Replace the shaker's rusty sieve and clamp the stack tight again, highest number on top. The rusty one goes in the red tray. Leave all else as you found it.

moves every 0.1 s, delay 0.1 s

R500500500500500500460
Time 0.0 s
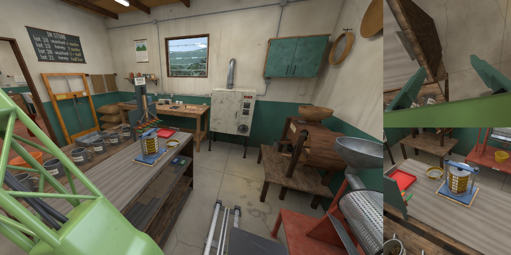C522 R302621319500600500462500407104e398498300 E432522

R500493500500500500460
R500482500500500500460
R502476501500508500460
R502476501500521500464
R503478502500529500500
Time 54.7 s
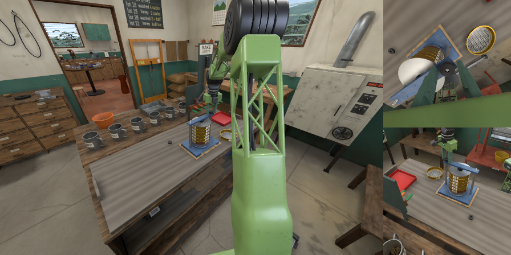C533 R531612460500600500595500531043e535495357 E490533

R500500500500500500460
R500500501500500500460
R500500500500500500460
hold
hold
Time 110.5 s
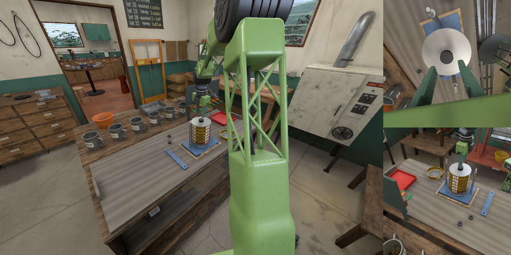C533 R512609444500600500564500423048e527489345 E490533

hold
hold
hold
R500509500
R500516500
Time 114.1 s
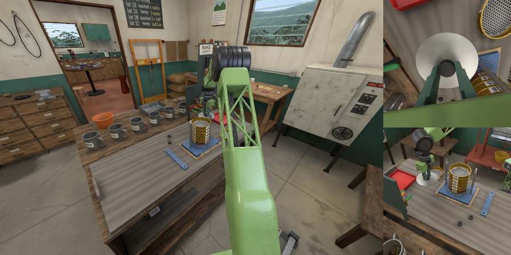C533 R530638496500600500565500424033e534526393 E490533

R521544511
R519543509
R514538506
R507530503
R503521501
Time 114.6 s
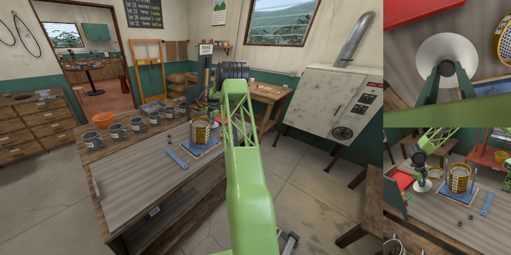C533 R540661501500600500565500424033e539538403 E490533

R501514501
R500506500
R500501500
hold
hold
R500502500500500500515
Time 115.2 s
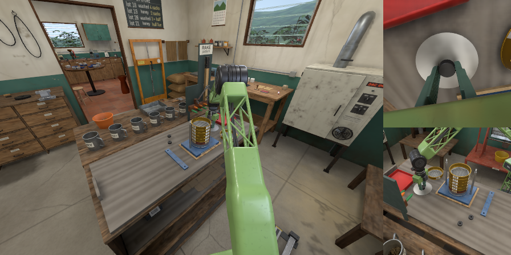C533 R540666501500600500565500424033e539540404 E490533

hold
hold
R500499500
hold
hold
R500495500
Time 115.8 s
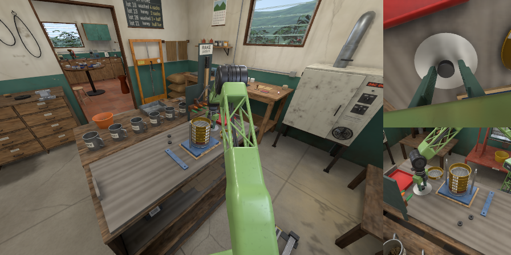C533 R540667501500600500565500424048e539540404 E490533

R500485500
R499474498
R496466496
R491461491500500500480
R485458483
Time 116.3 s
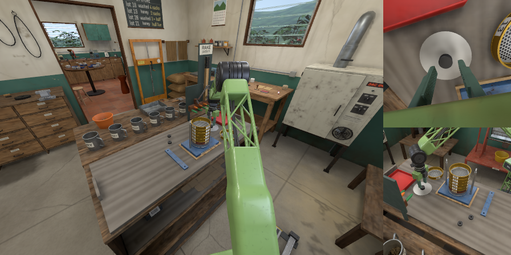C533 R540656500500600500565500424048e539535400 E490533

R480457477
R478459474
R478461473
R478461473
R476461472
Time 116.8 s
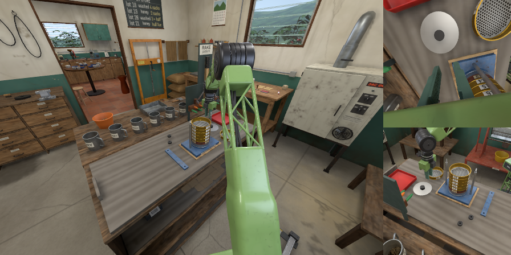C533 R528631487500600500565500424028e532514381 E490533

R476462471
R475466469
R473472466
R470481464
R468494463
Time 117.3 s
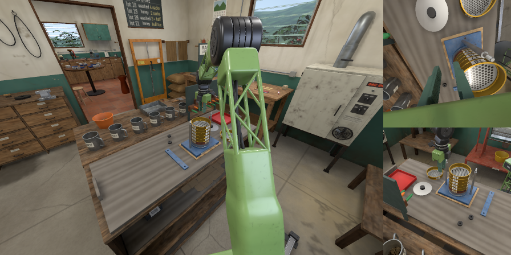C533 R515614471500600500565500424028e526502366 E490533

R473506469
R482513480
R490513490
hold
R500501499
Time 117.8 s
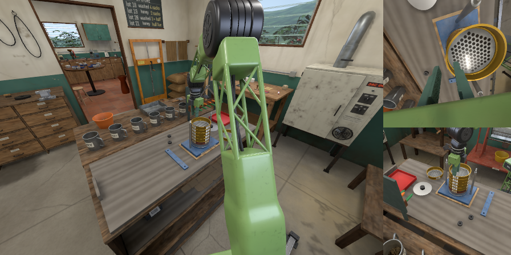C533 R502616457500600500565500424028e521497358 E490533

hold
hold
R500508500
R500517501
R500520501
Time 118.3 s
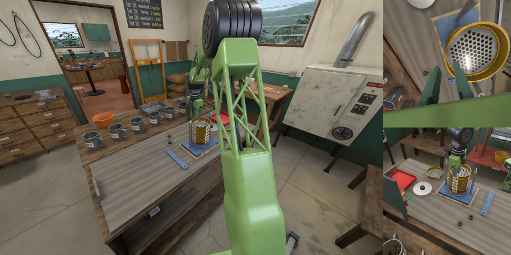C533 R502620457500600500565500424028e520498359 E490533

R500517500
R500509500
hold
hold
R500500500500500500472
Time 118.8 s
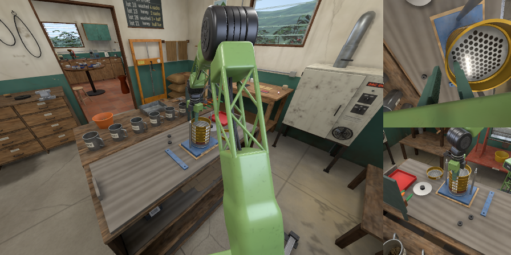C533 R502625457500600500565500424028e520499361 E490533

hold
hold
hold
hold
hold
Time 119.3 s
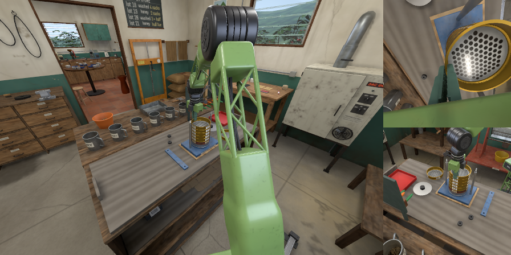C533 R502625457500600500565500424005e520499361 E490533

hold
hold
R500492500
R499484501
R495477505
R488476513
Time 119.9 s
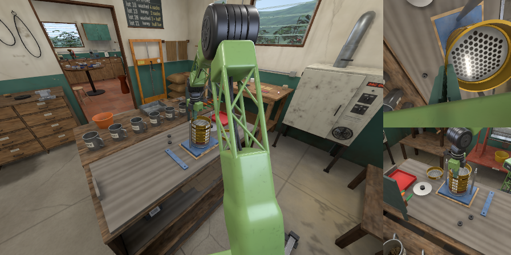C533 R502622457500600500565500424004e520498360 E490533

R478478524
R470484533
R465497537
R465510536
R468521535
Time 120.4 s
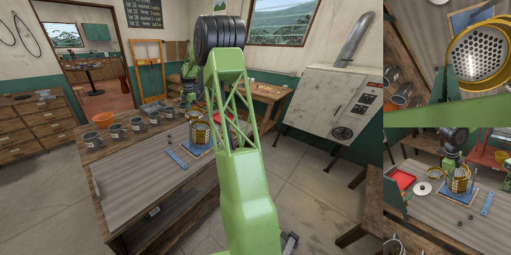C533 R489612472500600500565500424004e514505368 E490533

R473530533
R479539527
R485545520
R490549514
R494552510
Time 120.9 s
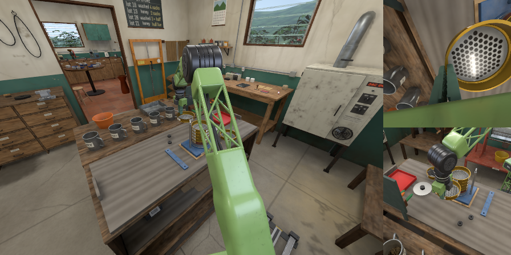C533 R476630488500600500565500424004e504522385 E490533

R496552506
R498550503
R499546502
R500539501
R500527500
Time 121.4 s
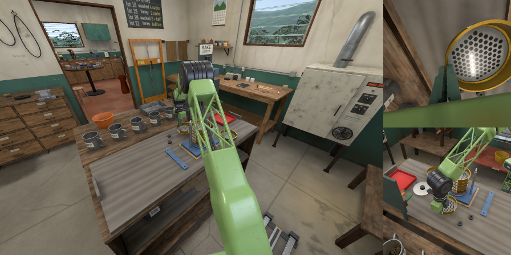C533 R473659491500600500565500424004e501536396 E490533

R500516499
R500507499
hold
R500501500
hold
R500502500500500500515
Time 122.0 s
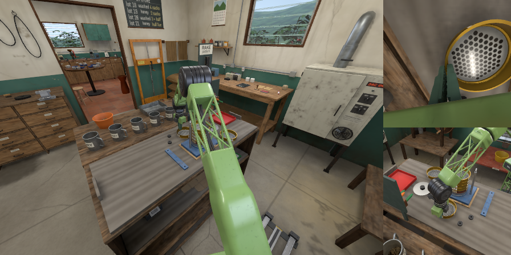C533 R473667491500600500565500424004e500540399 E490533

hold
hold
hold
R500497500
R500490500
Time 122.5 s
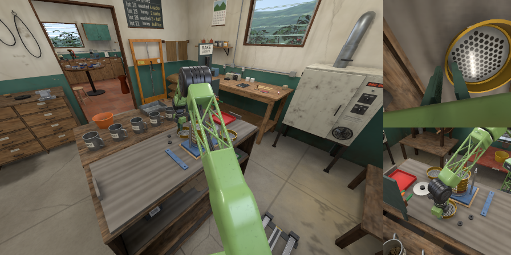C533 R473668491500600500565500424021e500540399 E490533

R500480499
R502470498
R504465496500500500507
R509459490
R514456483
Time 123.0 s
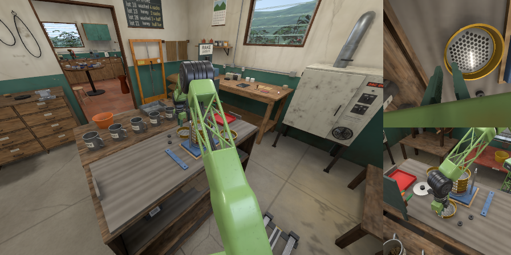C533 R475653490500600500565500424024e502530392 E490533

R518455479
R519457478
R520459477
R522461476
R525465472
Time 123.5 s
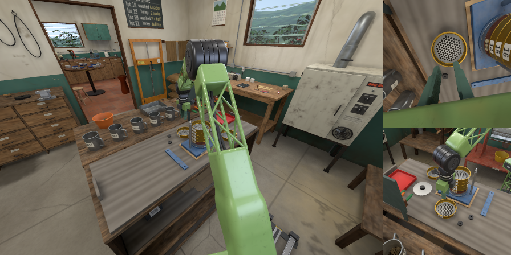C533 R485629478500600501565500424028e511512376 E490533

R527471469
R529483466
R529496465
R523507473
R514512484
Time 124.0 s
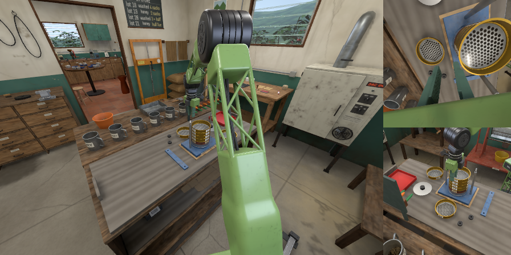C533 R499619461500600501565501424028e519500362 E490533

R505510494
hold
hold
hold
hold
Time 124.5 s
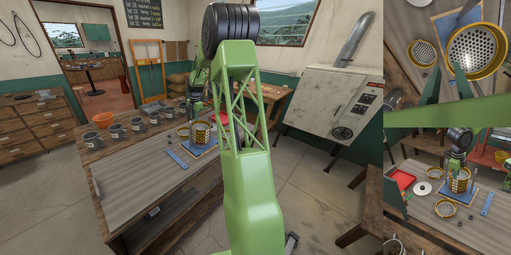C533 R502622457500600500565500424028e520498360 E490533

hold
R500509500
R500517500
R500520501
R500517501
R500510500
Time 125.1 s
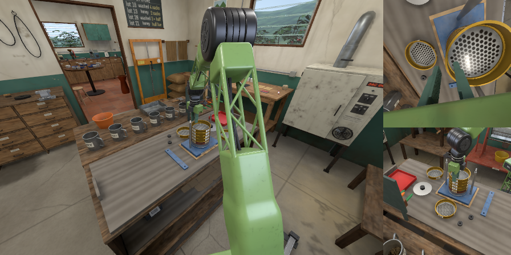C533 R502628457500600500565500424028e520500363 E490533

R500503500
hold
R500500500500500500472
hold
hold
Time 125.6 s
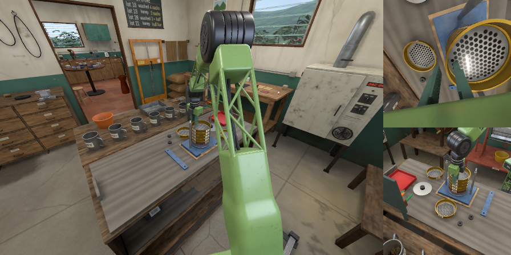C533 R502631457500600500565500424019e520501364 E490533

hold
hold
hold
hold
hold
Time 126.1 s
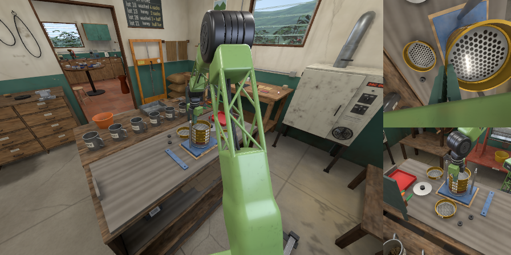C533 R502631457500600500565500424004e520501364 E490533

R500492500
R499485502
R495480507
R489479515
R479483527
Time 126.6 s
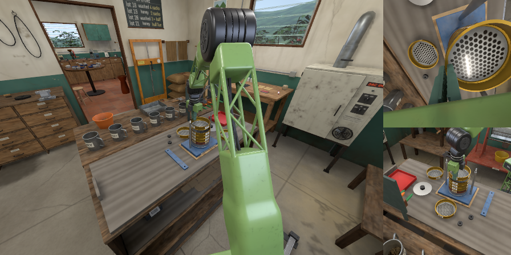C533 R501624460500600500565500424004e520500362 E490533

R471489537
R467499543
R468506541
R469518536
R471530531
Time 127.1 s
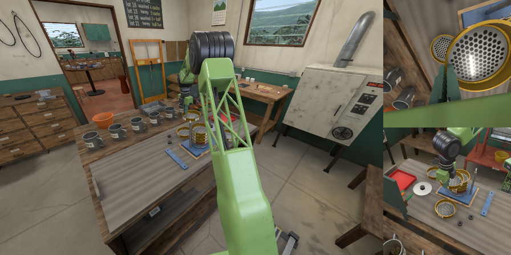C533 R483624482500600500565500424004e509515379 E490533

R477540523
R482547516
R488550510
R492549506
R496539503
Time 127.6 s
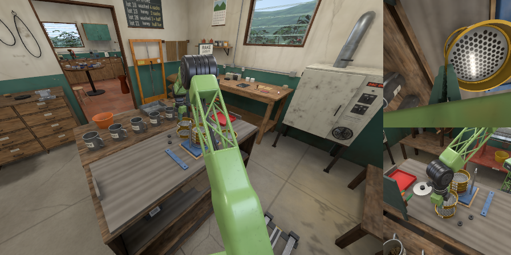C533 R474647491500600500565500424004e503529391 E490533

R498527501
R499514500
hold
hold
hold
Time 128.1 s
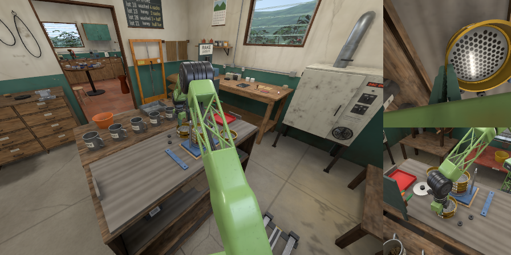C533 R473657491500600500565500424004e501535395 E490533

R501503500
R501507500
R501509500
R500508500
R500505500
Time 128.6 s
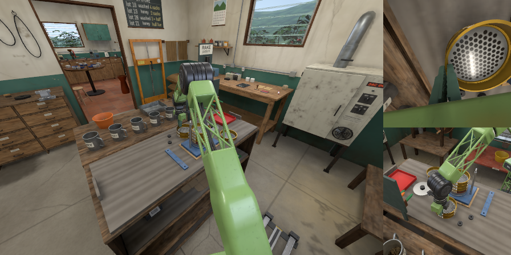C533 R473660491500600500565500424004e501536396 E490533

hold
hold
R500501500500500500515
hold
hold
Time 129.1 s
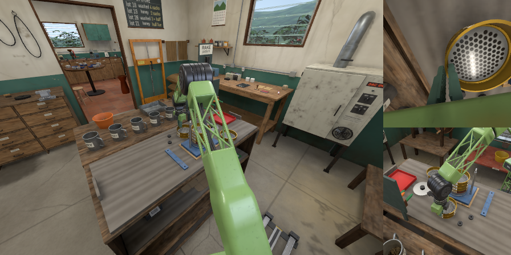C533 R473661491500600500565500424014e500537397 E490533

hold
R500498500
R500489500
R500479499
R502468497
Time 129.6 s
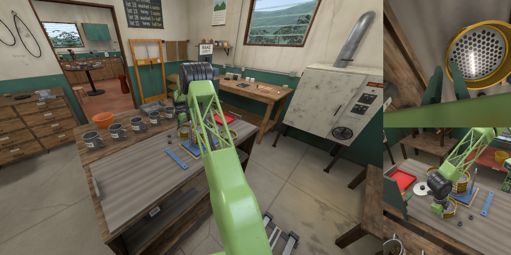C533 R473656491500600500565500424021e501535395 E490533

R506461493500500500507
R513458484
R520458476
R524460472
R526463470
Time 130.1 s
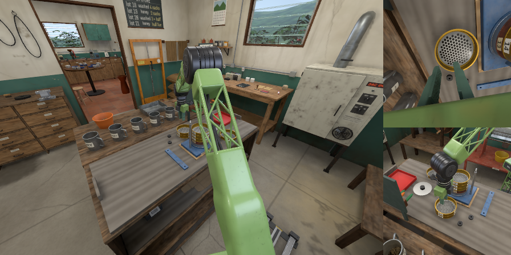C533 R480636483500600501565500424028e506522385 E490533

R528468467
R531474465
R533488463
R532501464
R524511473
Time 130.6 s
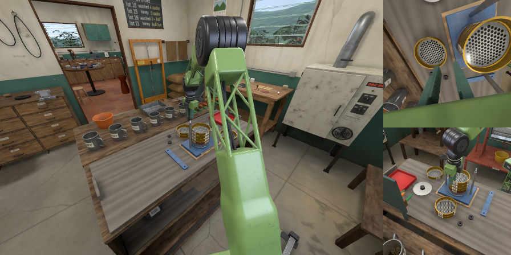C533 R499624462500600501565501424028e518501364 E490533

R515515484
R506511493
hold
hold
hold
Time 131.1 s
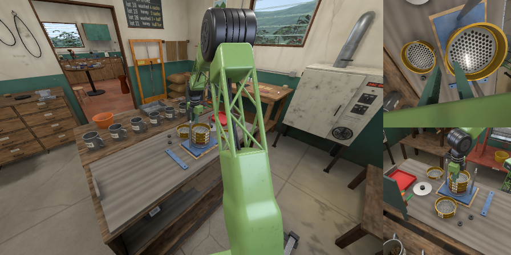C533 R502628457500600500565500424028e520500363 E490533

hold
hold
R500509500
R500517500
R500520501
R500517500
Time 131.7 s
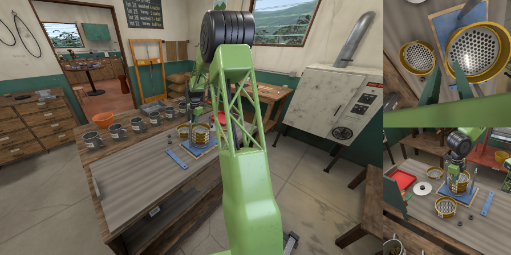C533 R502633457500600500565500424028e519502365 E490533

R500510500
hold
hold
R500500500500500500472
hold
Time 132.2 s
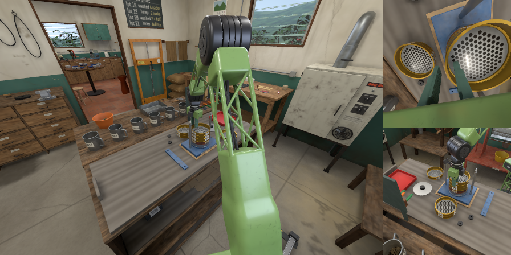C533 R502637457500600500565500424028e519503367 E490533

hold
hold
hold
hold
hold
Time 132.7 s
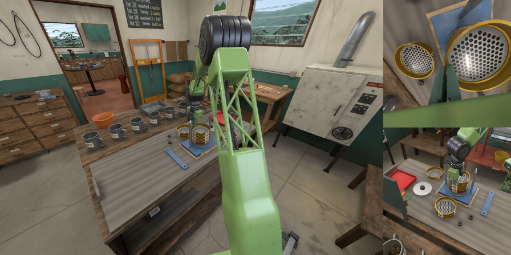C533 R502637457500600500565500424004e519503367 E490533

hold
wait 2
R500492500
R499484501
R493478506
R485477513
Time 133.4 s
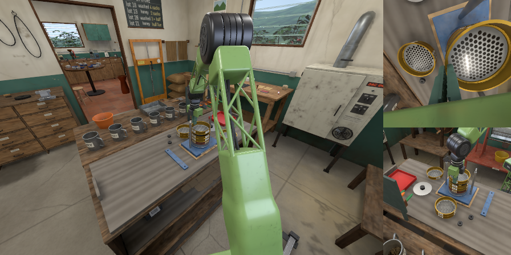C533 R501631459500600500565500424004e519502365 E490533

R475481525
R467487534
R463501539
R464511538
R468521537
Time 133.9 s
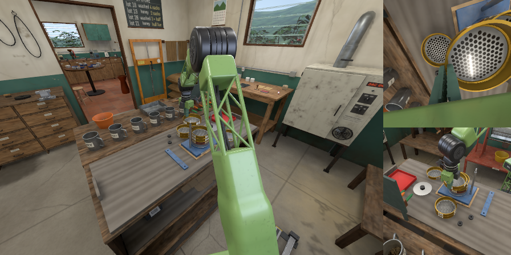C533 R486626474500600500565500424004e512509373 E490533

R473530534
R478538529
R484542523
R492537514
R498528506
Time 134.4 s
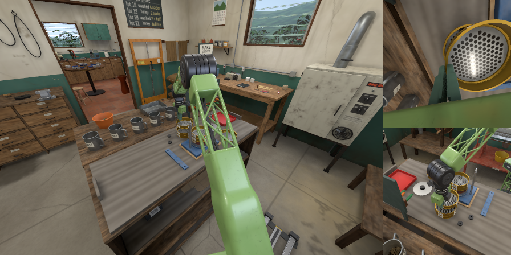C533 R474645490500600500565500424004e502528390 E490533

R500514501
hold
hold
hold
R501503500
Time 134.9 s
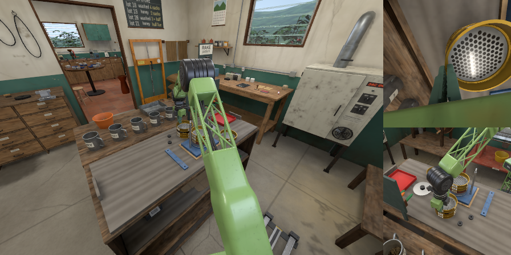C533 R473651491500600500565500424004e501532393 E490533

R501507500
R501510500
R500509500
R500505500
hold
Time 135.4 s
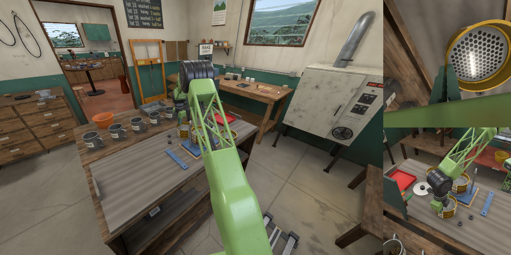C533 R473655491500600500565500424004e501534395 E490533

hold
R500501500500500500515
hold
hold
hold
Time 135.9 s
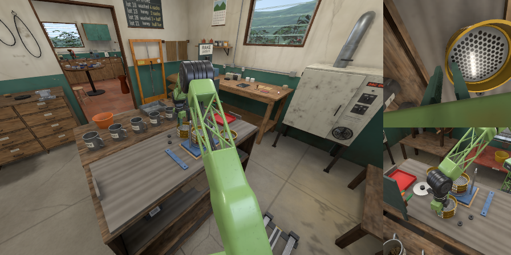C533 R473655491500600500565500424021e501534395 E490533

R500495500
R500485500
R501475498
R504467495
R510463489500500500507
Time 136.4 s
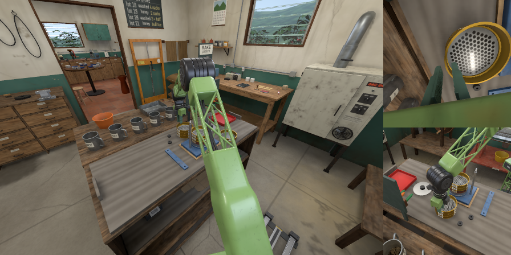C533 R474647491500600500565500424021e502531393 E490533

R518461480
R524465473
R528471468
R530479465
R532486463
